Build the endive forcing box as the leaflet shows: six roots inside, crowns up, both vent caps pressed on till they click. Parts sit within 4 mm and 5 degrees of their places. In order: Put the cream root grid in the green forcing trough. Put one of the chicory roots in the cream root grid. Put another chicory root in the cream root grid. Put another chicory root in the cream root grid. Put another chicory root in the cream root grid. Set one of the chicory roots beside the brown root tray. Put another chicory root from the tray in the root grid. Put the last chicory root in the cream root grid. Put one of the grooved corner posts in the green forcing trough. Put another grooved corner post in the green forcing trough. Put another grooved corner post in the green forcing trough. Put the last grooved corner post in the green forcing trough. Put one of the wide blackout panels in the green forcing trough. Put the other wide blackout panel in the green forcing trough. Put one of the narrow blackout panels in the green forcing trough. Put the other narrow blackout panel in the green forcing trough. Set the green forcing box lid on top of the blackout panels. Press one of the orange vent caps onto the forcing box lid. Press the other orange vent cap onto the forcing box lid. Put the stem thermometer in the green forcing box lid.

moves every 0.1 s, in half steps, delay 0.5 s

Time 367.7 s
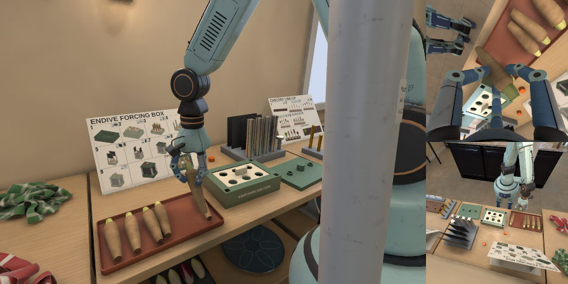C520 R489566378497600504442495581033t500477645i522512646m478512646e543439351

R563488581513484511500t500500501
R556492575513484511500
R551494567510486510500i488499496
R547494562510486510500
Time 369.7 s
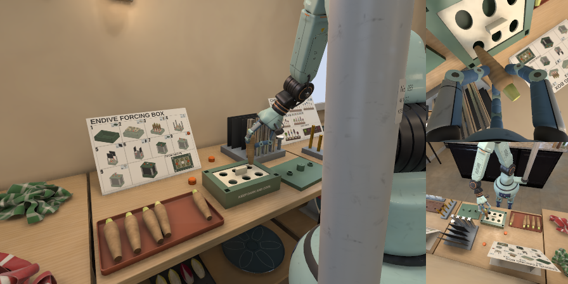C520 R538566442447582521424443530033t500477645i523511645m478511645e565445377

R497508500506500508500i489498496
R499520498504500509500
R497532500504500509500
R498542501
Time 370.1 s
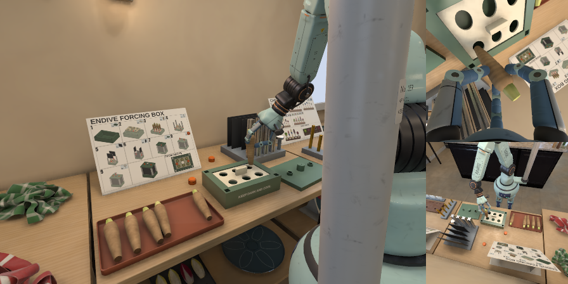C520 R538566442447582521424443530033t500477645i523511646m478511645e565445377

R500550500
R500548500
R502542499m510498496
R502528499
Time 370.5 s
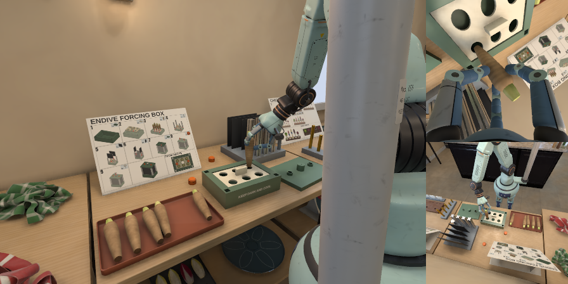C520 R538570441441578524428437528033t500477645i522512646m478511645e567448381

R500514500
R499506498t500502499
Rm510499497
hold
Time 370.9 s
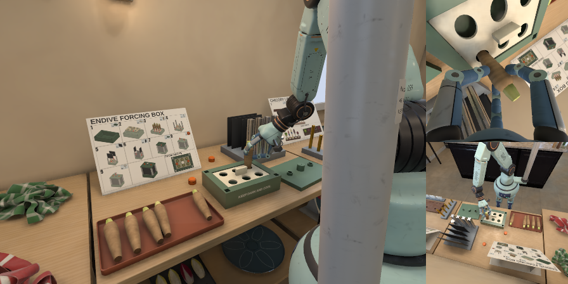C520 R538580442441577524428436527033t500477645i522512646m478511645e567454389

hold
Rt500501500i494499499m505499499
Rt500499500i499500500m500499500
Rt500498500i502501500m498501500
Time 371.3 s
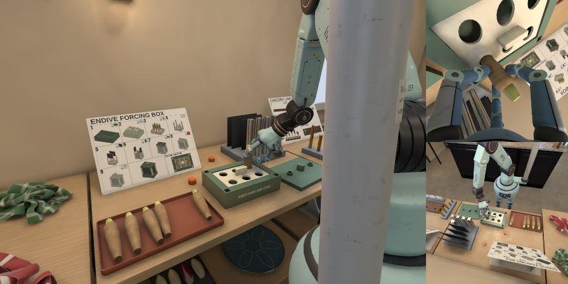C520 R538582441441577524428436527033t500477645i522512646m478511645e567455391

Rt500496500i503502500m497502500
Rt500496500i503502499m497502499
Ri502501500
Rt500497501i502501500m498502500
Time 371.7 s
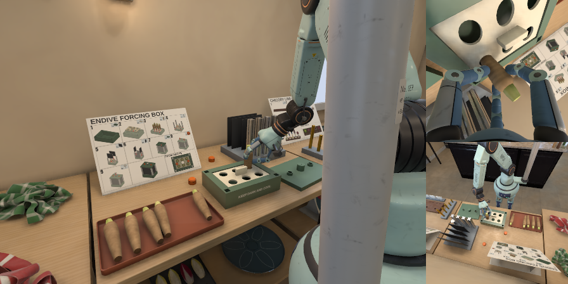C520 R538582441441577524428436527034t500477645i523513646m477512646e567455391

Rt500496501i502501501
R503490500m499502501
R508474497t500497501i502501501m499502501
R514454492499504496500t500499501i500501500m500501501
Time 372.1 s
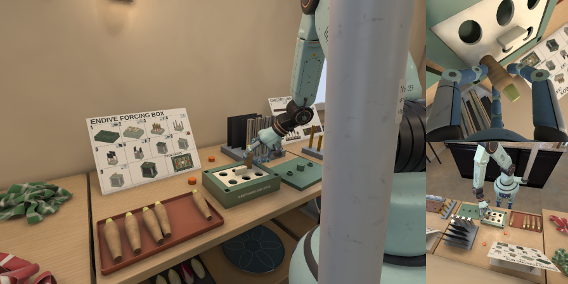C520 R538582441441577524428436527042t500472645i526514646m474513645e567455391

R518436487496510491500
R509434479492518481500
R496448471486524473500
R486464470485526472500
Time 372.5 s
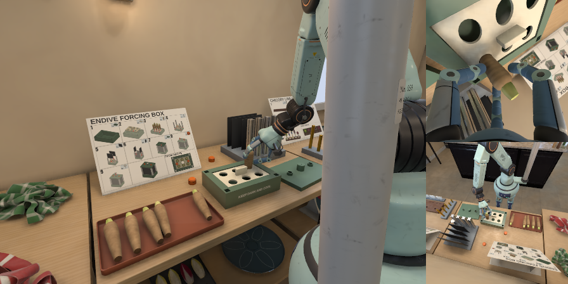C520 R538580441441577524428436527047t500469646i528515646m472515646e567454389

R484478474487524475500
R485488476488522479500
R484494474487520482500
R480498472487518482500
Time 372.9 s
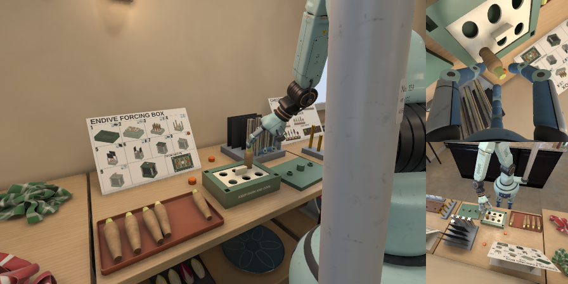C520 R541567437455585526425448540047t500468647i527516646m472516647e564442372

R479500471488516484500
R478502469488516484500
R474506464488516484500
R466510456487518482500
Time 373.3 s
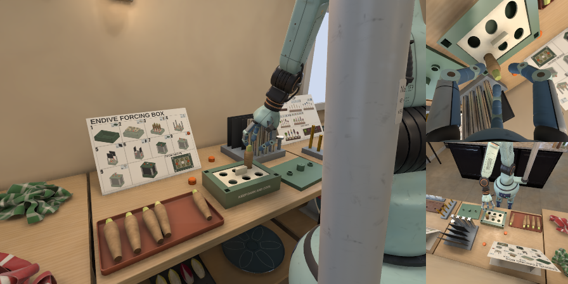C520 R538564432472593524425463555047t500468647i527516646m473516647e561439363

R458514444486520480500
R448520434486520480500
R440526427484520482500
R437532422484522482500
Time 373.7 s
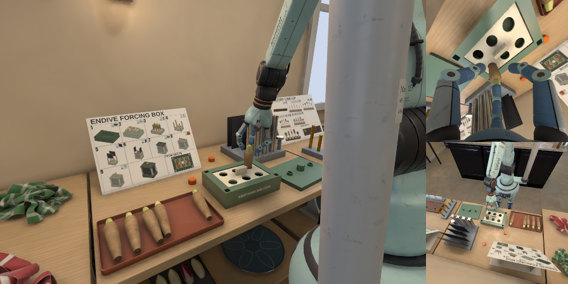C520 R533565424488598518429479568047t500468647i527516646m473516647e557438359

R436536421486522483500
R434540422487520485500
R434542425485518486500
R436546428486518488500
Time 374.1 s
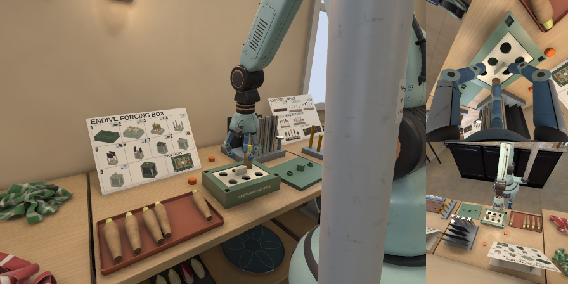C520 R522569409504600508438497579047t500468647i527516646m473516647e550439359

R437554432486520488500
R443558445486518490500
R460556465487516492500
R474546481491512494500
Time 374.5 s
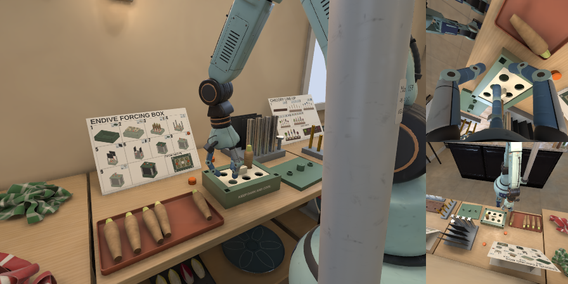C520 R509577392518598497451512586047t500468647i527516646m473516647e537445363

R488530494493506497500
R497514500
R501506502
hold
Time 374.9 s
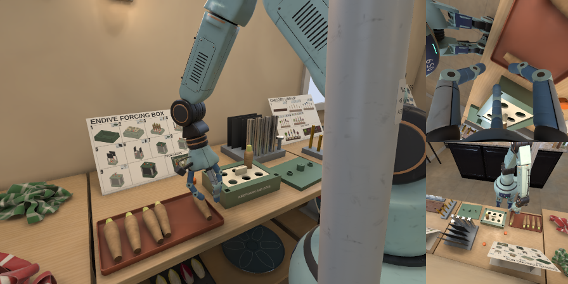C520 R497589380525596485464524590047t500468647i527516646m473516647e521455367

R500500500500502500500
hold
hold
R498518501
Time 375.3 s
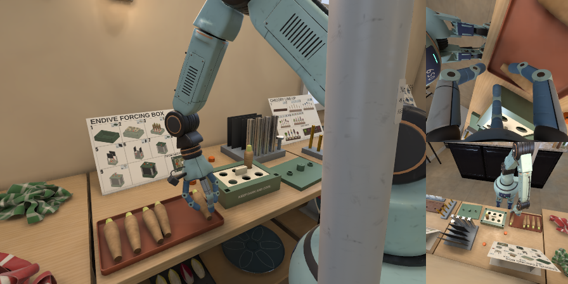C520 R496593379526595481467527590047t500468647i527516646m473516647e518459369

R496534505500498500500
R490542514
R484540526496500498500
R475524540489502495500
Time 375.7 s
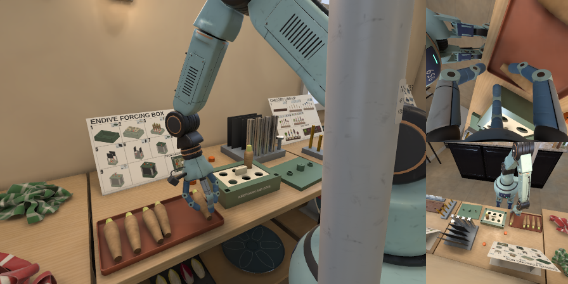C520 R496593379526595481467527591047t500468647i527516646m473516647e518459369

R466508552484504494500
R464502556477504492500
R468502558476506490500m500501500
R474502550479506491500
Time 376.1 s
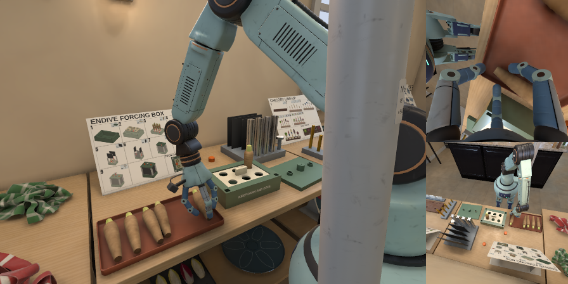C520 R494600381527594481467528590047t500468647i527516646m473516647e514464372

R481500538480504492500
R489500525487502495500
R493502515493500497500
hold
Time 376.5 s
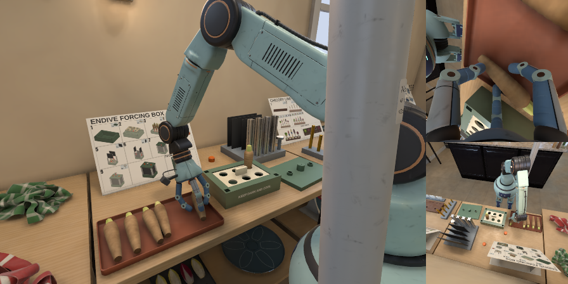C520 R487602392531589467471542586047t500468647i527516646m472515647e510476380

R498502501500500500500m501502500
Rt500505500i496498500
Rm501502500
Rt500505500i496498500
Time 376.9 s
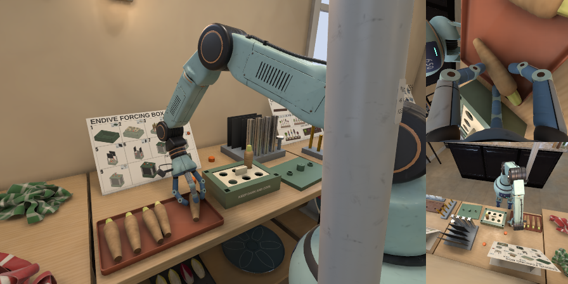C520 R483602399535582455476554581048t500468647i527516646m472515647e508488388

Rt500505500i496497500
Rt500501500
Ri496497500
Rt500503499i499499499m503500499
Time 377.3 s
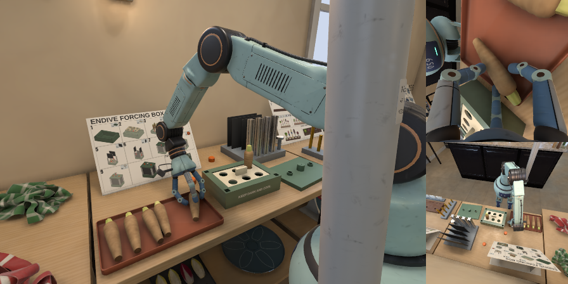C520 R483602399535582455476555580043t500472647i525515646m472514646e508489388

Rt500507498i495497498m507498498
Rt500510497i491495496m512495497
hold
Rt500509497i490494496m511495497
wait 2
Rt500504498i495497498m505498498
Rt500499500i500501500m500501500
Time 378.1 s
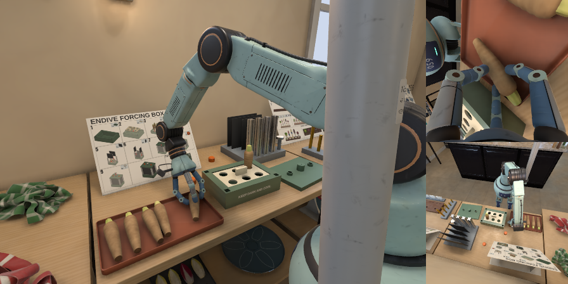C520 R483602399535582455476555580037t500475647i522513646m473513646e508489388

Rt500498500i502501500m498502500
R500500500t500496500i504502500m496503500
Rt500496500i504502500
hold
Rt500498500m498502500
hold
R500492503m498502501
R496478505
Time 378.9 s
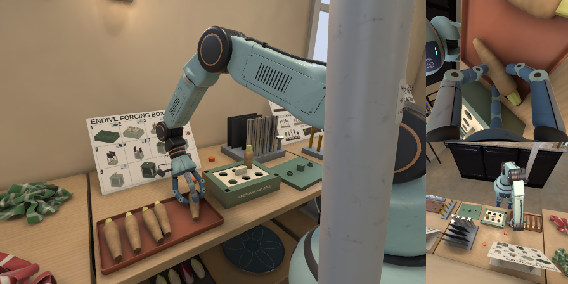C520 R483602399535582455476555580043t500472646i525514646m471514646e508489388

R493460510t500498500i501501500m500501500
R489442513m503499500
R497434502506500501500
R511438477512498503500m503500500
R525450453517496507500
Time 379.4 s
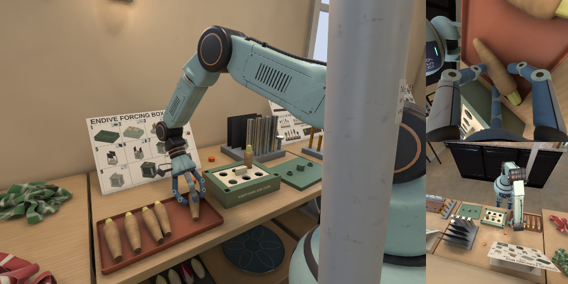C520 R483602399535582455476554580047t500470646i526515646m470515646e508489388

R538468436519496509500
R545492426520496508500
R547516422520496508500
R541532434519496509500
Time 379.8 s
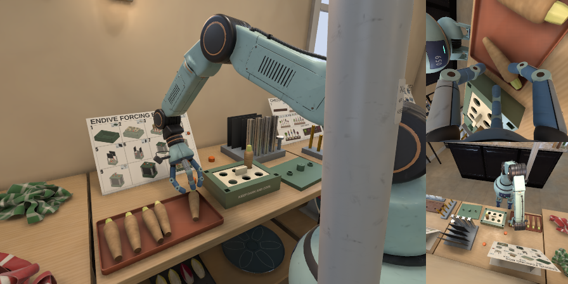C520 R482588400534584457475552582048t500468646i527516646m471515647e512477383

R527540456515496507500
R515538477510498503500
R505526494
R500514500501500502500
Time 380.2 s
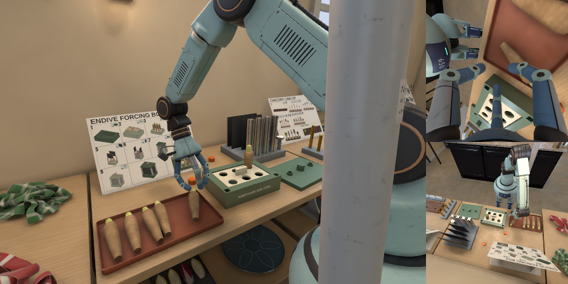C520 R490584386530591472470537588048t500468646i527516646m472516647e519460371

hold
hold
hold
R486506500500510500500
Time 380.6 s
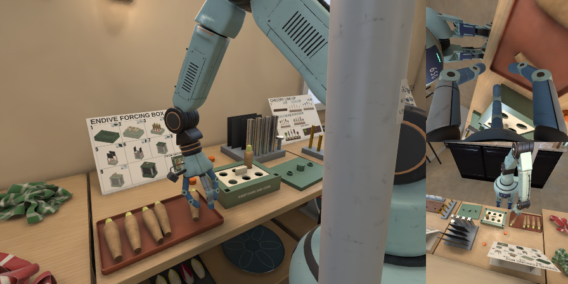C520 R496592378526595481467527590048t500468646i527516646m472516647e518459369

R472512503499518498500
R470528507499518498500
R477540512500512500500
R480538524496508501500
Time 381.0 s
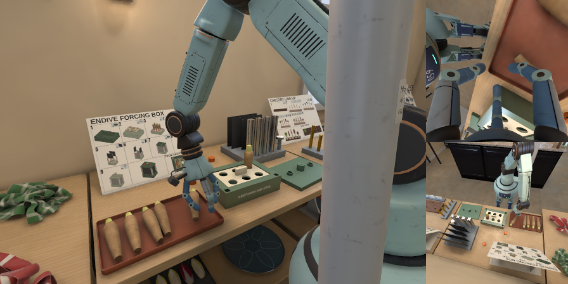C520 R496593378526595482467526590048t500468646i527516646m472516647e518459369

R481526536492504499500
R478514548488502497500
R474504556482502496500
R476502559477504495500
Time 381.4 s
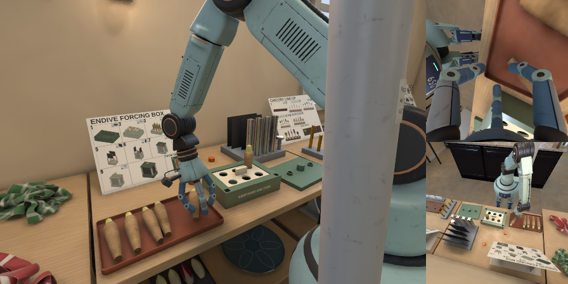C520 R490598379524595478477527593048t500468646i527516646m472516647e513465372

R479502557475506493500
R485502548478506494500
R488502535482504496500
R492500523489502498500
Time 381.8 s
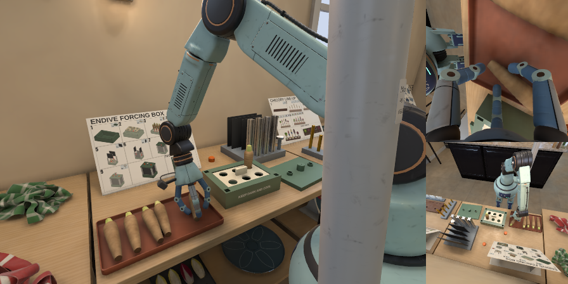C520 R486602386525593472480533592048t500468646i527516646m472516647e511472377

R495500513494500499500
R499500506497500500500m502501500
hold
hold
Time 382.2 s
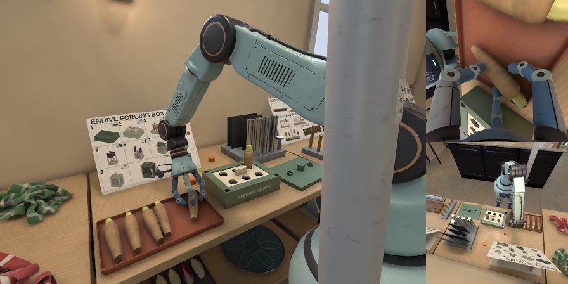C520 R482602398528584454486551585048t500468646i527516646m472515647e509488389

Rt500505500i496498500
Rm501501500
Ri496498500m500501500
Rt500505500i496498500
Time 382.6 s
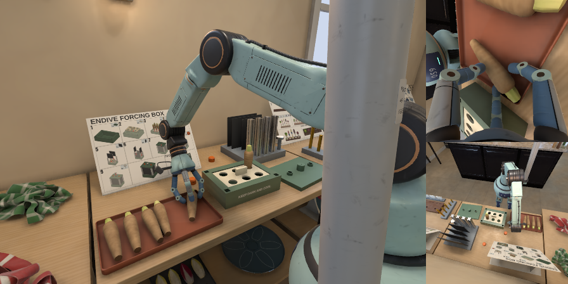C520 R481602401529582450487555582048t500468646i527516646m472515647e509491390

Rt500499500i496498500
Rt500499500i496498500
R498502501t500503499i498499499m504499499
Rt500507498i494496497m508497498
Rt500511497i490494495m512495496
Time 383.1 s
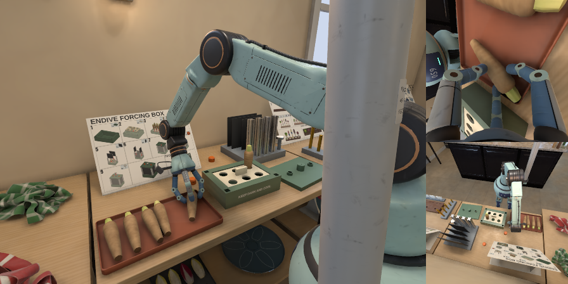C520 R481602401529582450487555583041t500472647i522513647m471515647e509491390

R500500500m513495496
Rt500509497i490494496m512495496
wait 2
R500492497507500503500
R503478493516500508500
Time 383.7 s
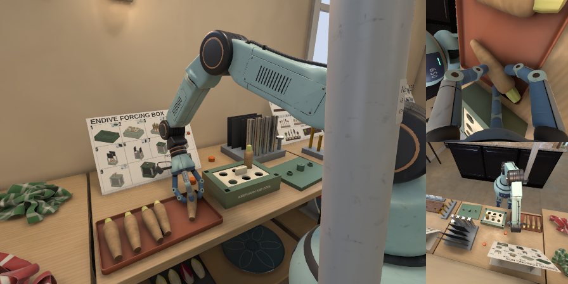C520 R481602401529582450487555582038t500474646i521512646m473514646e509491390

R505462487525500514500i489495495
R509450479533500518500t500503499i491498497m506498498
R512444472537498520500i490498497m507498498
R514448465538498522500i489497496m509498497
R515452460538500522500t500502499i488497495m511497496
